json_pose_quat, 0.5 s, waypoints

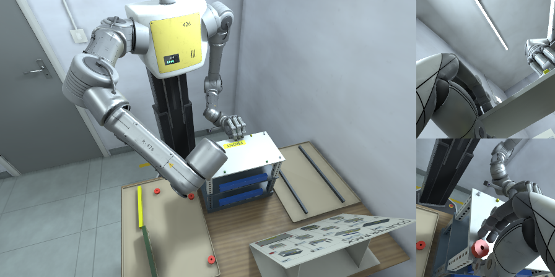R 618 -146 279, 0 2 -100, -81 59 1, 33, tips 15 26 134, 26 75 135, 7 76 135, -11 44 70. L 536 32 270, 97 -24 -10, -9 2 -100, 25, tips 11 -2 133, 22 -43 120, 5 -44 116, -11 -43 113. Base. Camera 1001 -354 871, -62 34 -71, 50 87 -2
{"right": {"position": [0.618, -0.146, 0.279], "rotation": [0.005, -0.455, 0.891, 0.007], "gripper": 0.033, "thumb": [0.015, 0.026, 0.134], "index": [0.026, 0.075, 0.135], "middle": [0.007, 0.076, 0.135], "ring": [-0.011, 0.044, 0.070]}, "left": {"position": [0.536, 0.032, 0.270], "rotation": [0.413, -0.456, 0.583, -0.531], "gripper": 0.025, "thumb": [0.011, -0.002, 0.133], "index": [0.022, -0.043, 0.120], "middle": [0.005, -0.044, 0.116], "ring": [-0.011, -0.043, 0.113]}, "base": [0.000, 0.000, 0.000]}

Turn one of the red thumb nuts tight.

{"right": {"position": [0.617, -0.143, 0.279], "rotation": [0.000, -0.834, 0.551, 0.001], "thumb": [0.014, 0.025, 0.134], "index": [0.027, 0.075, 0.136], "ring": [-0.011, 0.043, 0.072]}, "left": {"rotation": [0.413, -0.455, 0.582, -0.533], "gripper": 0.024, "thumb": [0.010, -0.001, 0.134], "index": [0.021, -0.042, 0.120], "middle": [0.005, -0.043, 0.116], "ring": [-0.011, -0.034, 0.113]}}
